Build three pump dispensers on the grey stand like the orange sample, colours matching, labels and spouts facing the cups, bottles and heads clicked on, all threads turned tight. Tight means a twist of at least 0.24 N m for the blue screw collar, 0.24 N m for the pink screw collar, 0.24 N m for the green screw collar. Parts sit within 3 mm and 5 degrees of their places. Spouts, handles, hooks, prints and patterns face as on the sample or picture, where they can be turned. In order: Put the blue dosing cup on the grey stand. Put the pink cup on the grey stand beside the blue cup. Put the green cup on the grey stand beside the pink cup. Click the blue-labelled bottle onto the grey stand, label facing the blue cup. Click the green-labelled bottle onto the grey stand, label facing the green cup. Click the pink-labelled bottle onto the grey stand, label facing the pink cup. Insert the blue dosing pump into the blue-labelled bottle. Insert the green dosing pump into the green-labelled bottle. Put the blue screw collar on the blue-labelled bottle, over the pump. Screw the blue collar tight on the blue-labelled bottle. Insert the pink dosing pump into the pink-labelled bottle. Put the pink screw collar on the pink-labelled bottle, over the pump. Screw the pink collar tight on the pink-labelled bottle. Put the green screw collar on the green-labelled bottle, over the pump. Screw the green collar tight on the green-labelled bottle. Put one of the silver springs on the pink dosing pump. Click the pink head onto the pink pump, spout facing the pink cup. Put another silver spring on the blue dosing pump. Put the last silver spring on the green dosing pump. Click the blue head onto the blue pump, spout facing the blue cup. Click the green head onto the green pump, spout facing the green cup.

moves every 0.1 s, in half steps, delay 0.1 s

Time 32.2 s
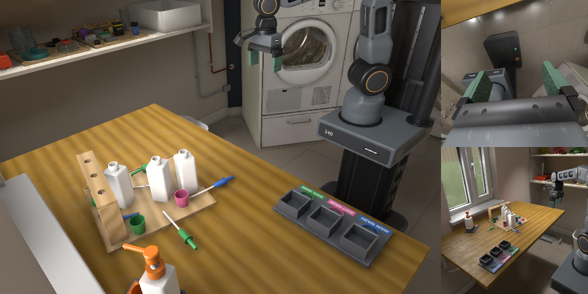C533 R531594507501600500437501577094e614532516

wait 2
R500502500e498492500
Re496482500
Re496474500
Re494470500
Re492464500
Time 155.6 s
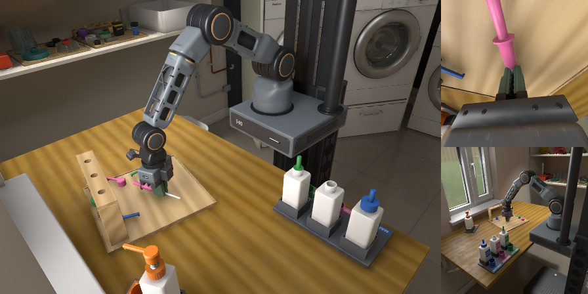C533 R445659427501600500541500591004e488549467

hold
R500508500
R500516500
R500518500
R500512500
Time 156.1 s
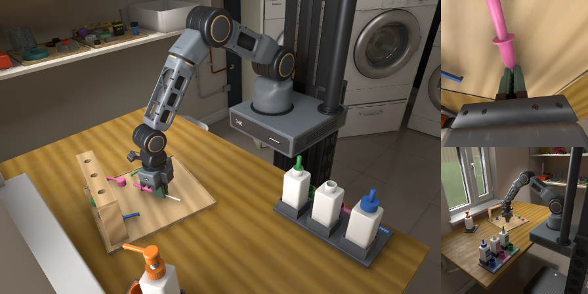C533 R445661427501600500541499591004e488550466

R500506500
hold
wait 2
R500500500500500498510
hold
hold
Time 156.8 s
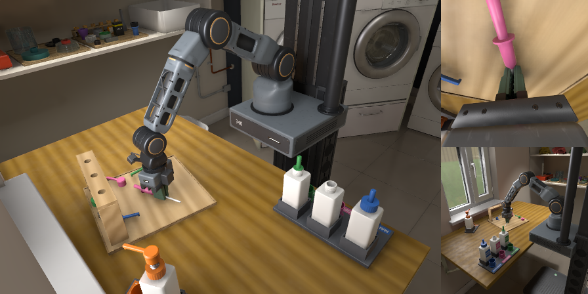C533 R445662427502600500541499591004e487551466

hold
hold
hold
hold
hold
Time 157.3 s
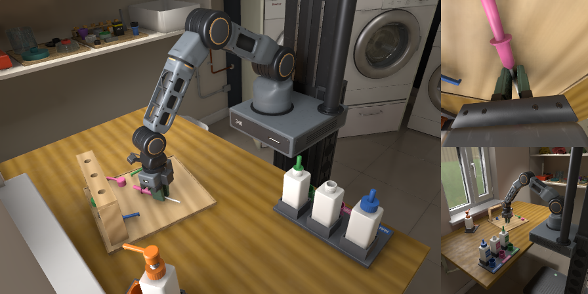C533 R445663427502600500541499591014e487551466

hold
hold
hold
hold
hold
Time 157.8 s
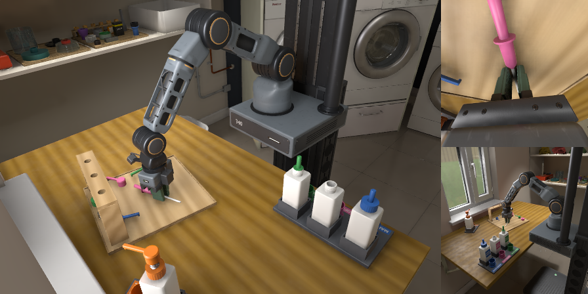C533 R445662427502600500541499591014e487551466

hold
hold
R498480502
R492460504498500496500
R469450514493500486500
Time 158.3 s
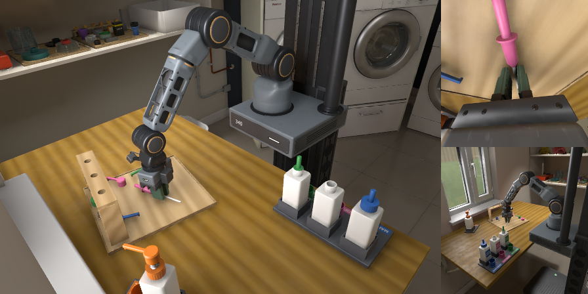C533 R445660427502600500541499591014e488550466

R442456527486500471513
R422466536482500461500
R418480538482500461500
R436502529487500473500
R463518516493500486500
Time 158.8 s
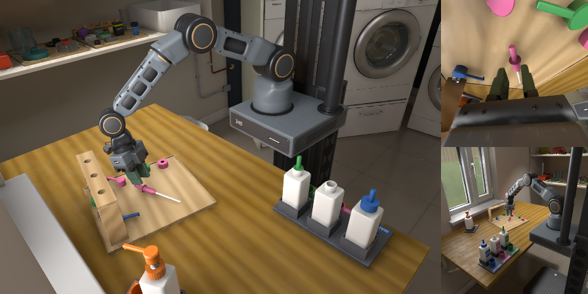C533 R429651435528595487541500591027e478556475

R486516505
hold
R500502500
hold
hold
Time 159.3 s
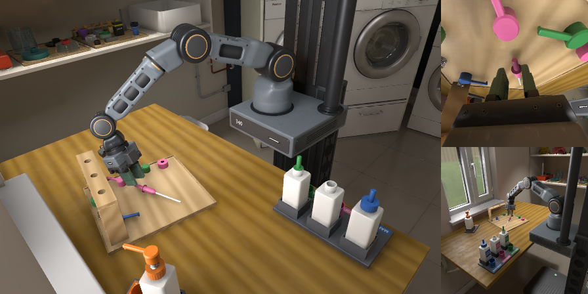C533 R426654436532594485541500591027e473563477

hold
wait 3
R502500502500502500500
R504500504500504500500
hold
hold
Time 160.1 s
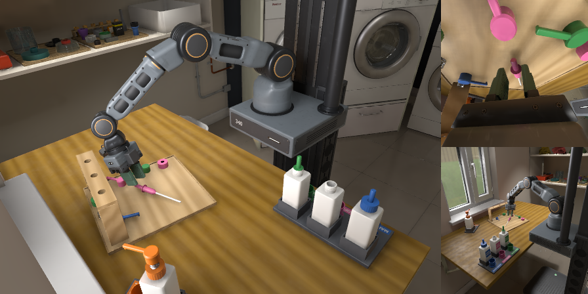C533 R426654436532594485542500591027e473562477

hold
R500514500
R500526500500500500494
R500532500
R500526500500500500500
R500516500
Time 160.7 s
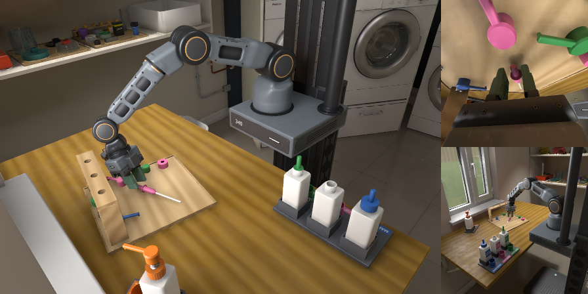C533 R426658436532594485542500591027e472564476

hold
R500500500500500500495
hold
R500500500500500500494
hold
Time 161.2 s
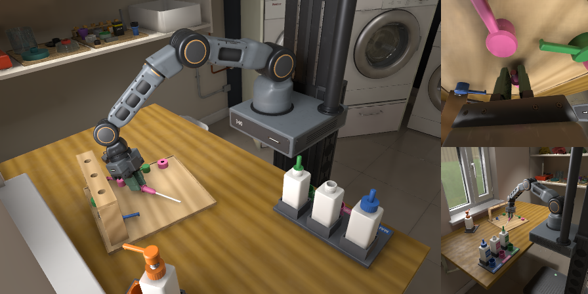C533 R426660436532594485542500591016e472566476

R500498500500500500497
hold
R500500500500500500497
hold
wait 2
R504480500
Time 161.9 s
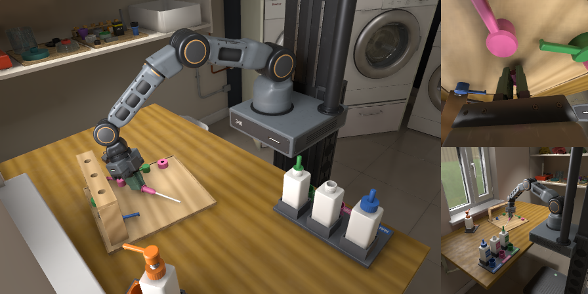C533 R426660436532594485542500591010e472566476

R512462497
R537444482498498506500
R566442467495494512500
R585438450491488522500
R591440441488484529500
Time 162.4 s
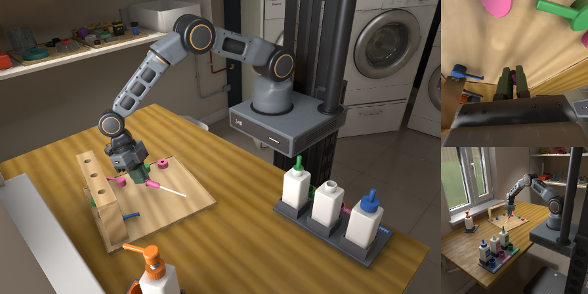C533 R433650433528595484541503591010e478554476

R594440435488482535500
R594442435488480539500
R594442437488478541500
R595442439488478541500
R597440443490480542500
